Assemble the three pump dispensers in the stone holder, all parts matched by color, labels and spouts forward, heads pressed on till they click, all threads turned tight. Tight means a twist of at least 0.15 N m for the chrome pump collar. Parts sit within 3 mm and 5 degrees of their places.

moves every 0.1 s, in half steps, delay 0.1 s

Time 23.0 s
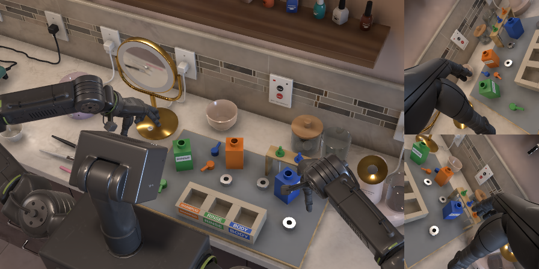C549 R539761437500600500495500600080t513490603i518589604m503590605r489590602l476588586e571720345 L441761487500600500416500446081t513510603i520411604m505410605r491463577l481459581e348725460

Ll500502479
Ll500499493
Lr500499496
Rr500497501
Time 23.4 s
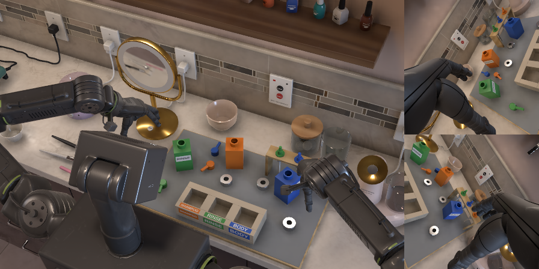C549 R539761437500600500495500600080t513490603i518589604m503590605r489590602l476588586e571720345 L441761487500600500416500446081t513511603i520411604m505410605r492467559l482467551e348725460

Ri501500500m501500500r500480500l501490505 Lr500500498
Ri502500500r501451484l504464503 Lr500500499
Rm502500500r502449462l506447484
Rr502467457l505458462
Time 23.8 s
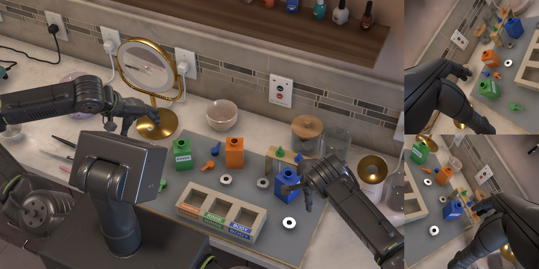C549 R539761437500600500495500600080t513490603i519589604m504590605r490553596l479563592e571720345 L441761487500600500416500446081t513511603i520411604m505410605r492466556l482467551e348725460

Rl502481463
Rl500498479
Rl500501493
Rr500501497 L503500503t500496501i500507501m500504500
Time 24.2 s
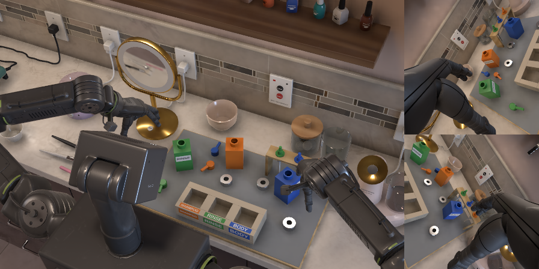C549 R539761437500600500495500600080t513489603i520589604m505590605r492533559l482532552e571720345 L441761487500600500416500446081t513511603i520411604m505410605r492466556l482467551e348725460

Rr500501497 L514502514t500491501i500512501m500509500
Rr500500498 L529508529500498500500t500489501i500514501m500512500
Rr500500499 L545520549500496500500t500487500i500512500m500512500
L558534561500494500500t500488500i500510500m500512500
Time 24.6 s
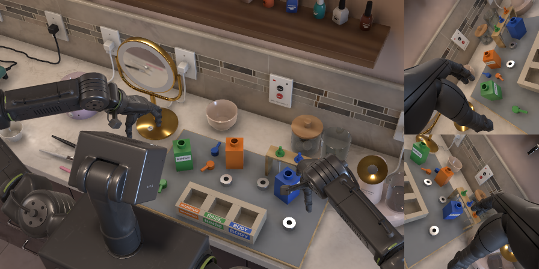C549 R539761437500600500495500600080t513489603i520589604m505590605r492533556l482533551e571720345 L444762491500600500416500445066t513501605i520424606m505421605r492466556l482467551e350723462

L565552567500494500500t500494500i500504500m500507500
L565566567502492499500t500494500i500503500m500505500e572496551
L559580563502492499500t500492500i500503500m500503500r500500499l500500499e572504547
L552588555501494497500t499500500i500501500m500501500e566514541
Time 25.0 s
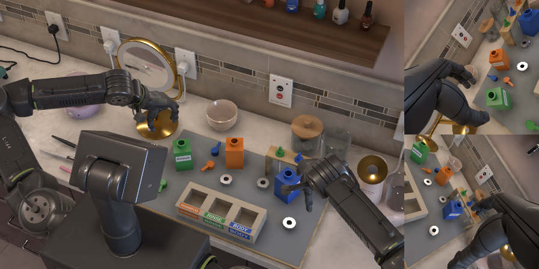C549 R539761437500600500495500600080t513489603i520589604m505590605r492533556l482533551e571720345 L455771503499600499419499442048t513491605i520431606m505430605r492466556l482467550e362721471

L538592543501494497500t500495500i500503500m500503500e556524534
L526586528502494499500t500501500i500499500m500501500
L515570516
L507550506502496499500i500499500
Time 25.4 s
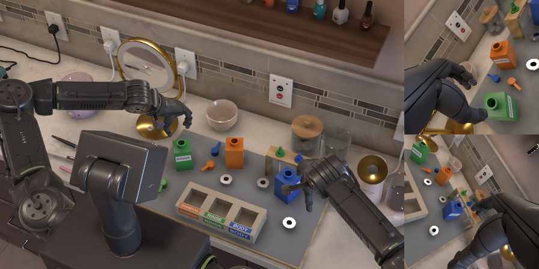C549 R539761437500600500495500600080t513489603i520589604m505590605r492533556l482533551e571720345 L462787510499600499421499439042t513488605i520433606m505432605r492466555l482467550e372724478

L501528502
hold
hold
hold
